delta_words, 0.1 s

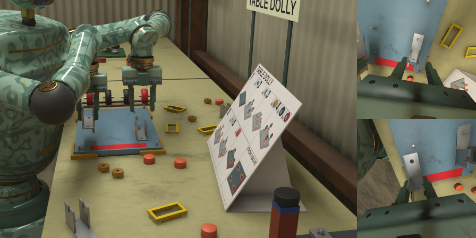R -248 391 1140, -1 100 -1, 98 1 18, 34. L -101 383 1203, 0 100 0, 98 0 19, 49. Base. Camera 495, 1 33 94, 100 -2 0

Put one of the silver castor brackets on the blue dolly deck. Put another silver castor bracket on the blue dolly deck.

R right 4 down 15 away 25 tipaway 0 close 34 L right 24 up 42 away 18 ccw 3 B500500500
